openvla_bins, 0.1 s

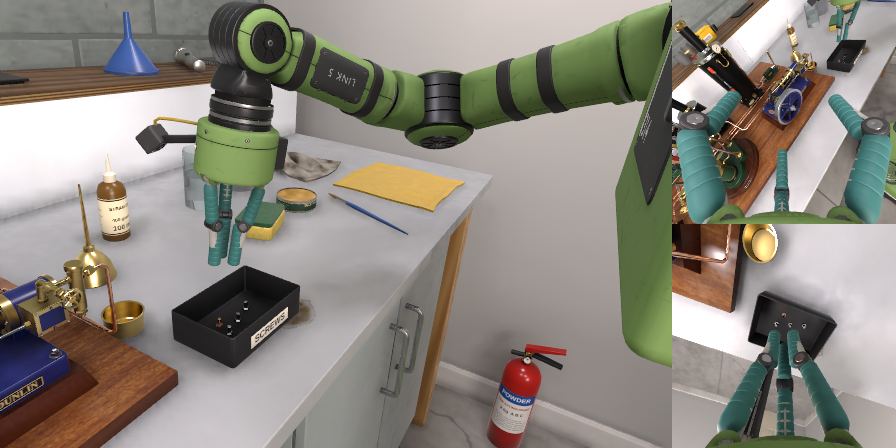R -127 32 522, -19 92 33, -39 -38 84, 11. L -206 52 113, -33 -4 94, 94 -14 32, 102. Camera 351, 8 -91 -41

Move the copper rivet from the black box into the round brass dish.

128 132 130 132 131 123 28 128 128 128 128 128 128 255
